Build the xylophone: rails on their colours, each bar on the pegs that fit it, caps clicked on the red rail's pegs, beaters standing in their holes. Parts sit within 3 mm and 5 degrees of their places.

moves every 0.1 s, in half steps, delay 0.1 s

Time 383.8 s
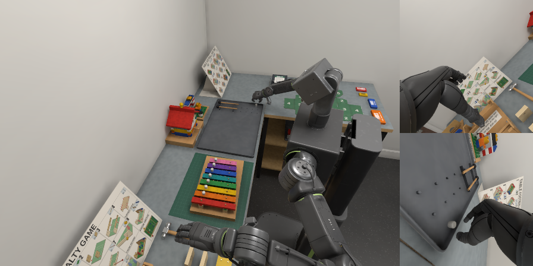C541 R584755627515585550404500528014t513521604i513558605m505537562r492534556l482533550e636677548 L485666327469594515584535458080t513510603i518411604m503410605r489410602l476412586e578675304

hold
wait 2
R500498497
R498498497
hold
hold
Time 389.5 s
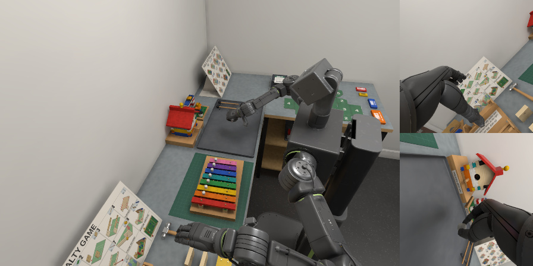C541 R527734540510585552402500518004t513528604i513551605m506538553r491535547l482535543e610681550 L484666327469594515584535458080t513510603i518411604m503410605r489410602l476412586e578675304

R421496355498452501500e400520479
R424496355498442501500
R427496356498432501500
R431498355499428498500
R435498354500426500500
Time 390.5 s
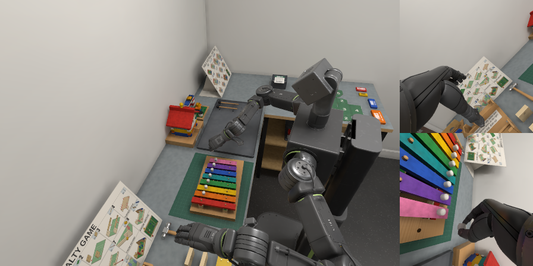C541 R497734481468585542422501438004t513528604i513551605m506538553r491535547l482535543e576685538 L484666327469594515584535458080t513510603i518411604m503410605r489410602l476412586e578675304

R468506340497452500500e412504421
R469506339498454501500e416504413
R472506340498454501500e420502405
R472506340498456501500
R473506341498456501500
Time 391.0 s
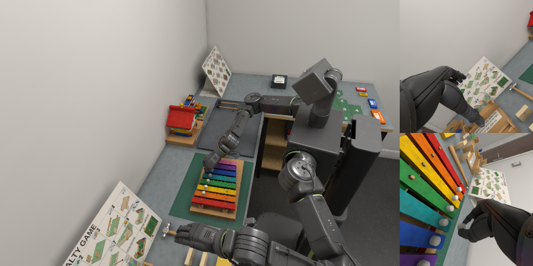C541 R489735446456585528448501415004t513528604i513551605m506538553r491535547l482535543e558686521 L484666327469594515584535458080t513510603i518411604m503410605r489410602l476412586e578675304

R473506344498458501500
R476508359498462501500
R479510384498468501500e470522405
R487516418498478501500e490544428
R493526453497486500500e506558454
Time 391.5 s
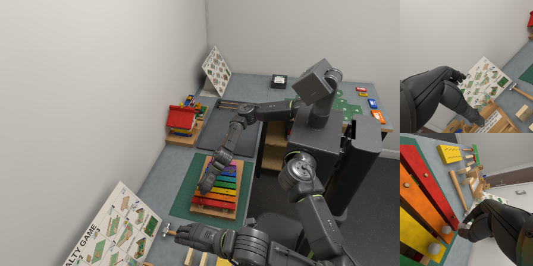C541 R483737415449585515474501404004t513528604i513551605m506538553r491535547l482535543e545689496 L484666327469594515584535458080t513510603i518411604m503410605r489410602l476412586e578675304

R497528480e510550473
Rt502510497i501492498r500501499e509530489
hold
hold
hold
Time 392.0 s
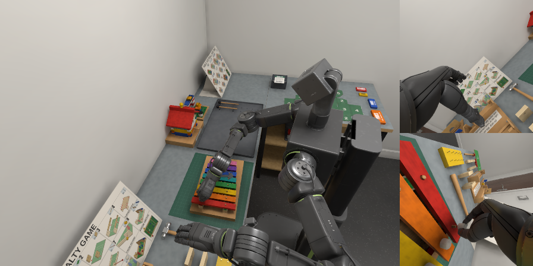C541 R483741412449585513477501403003t514529604i513552605m506538553r491536547l482535543e546695493 L484666327469594515584535458080t513510603i518411604m503410605r489410602l476412586e578675304

Ri502490497
hold
hold
R504498502
R505498504
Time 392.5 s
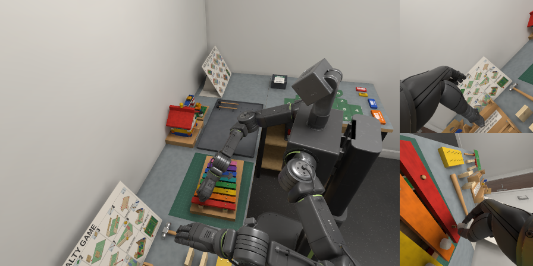C541 R482741412449585513477500403003t514529604i514552605m506538553r491536547l482535543e546695493 L484666327469594516584535458080t513510603i518411604m503410605r489410602l476412586e578675304

hold
hold
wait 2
R501500502
R501506502498500501500
R501510502
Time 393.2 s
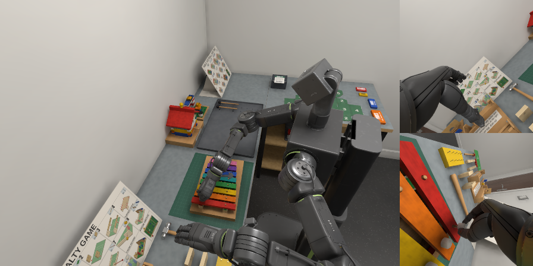C541 R483741412449585512477500403003t514529604i514552605m506538553r491536547l482535543e547695493 L484666327469594516584535458080t513510603i518411604m503410605r489410602l476412586e578675304

R501510502
R501510502
R501508502
R503510500
R503510500
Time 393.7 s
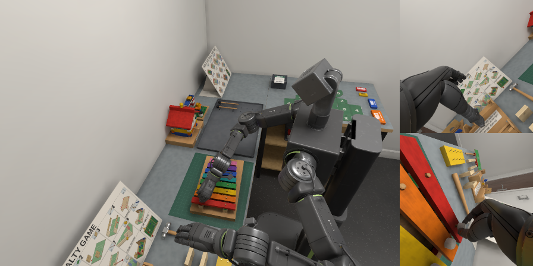C541 R482744412449585512476500403003t514529604i514552605m506538553r491536547l482535543e547697493 L484666327469594516584535458080t513510603i518411604m503410605r489410602l476412586e578675304

R503508500
hold
R503498500
hold
hold
Rt500509497
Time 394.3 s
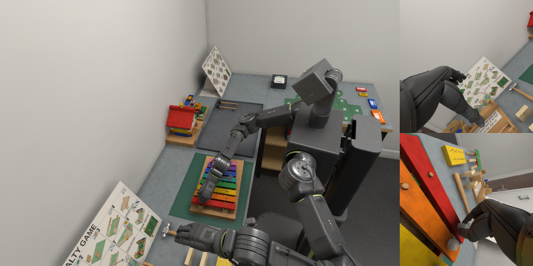C541 R483745412449585512477500403003t514529604i514552605m506538553r491536547l482535543e547697493 L484666327469594516584535458080t513510603i518411604m503410605r489410602l476412586e578675304

hold
hold
Rt499502499i500497499
Rt498495500i499502500
Rt499495500
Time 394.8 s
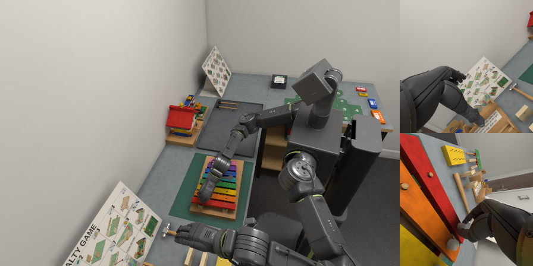C541 R483745412449585512477500403004t514528604i513552605m506538553r491536547l482535543e547697493 L484666327469594516584535458080t513510603i518411604m503410605r489410602l476412586e578675304

Rt500494500
Rt499494500i500502500
Rt499495500i501502500
Ri501502500
Rt499499500i501502500
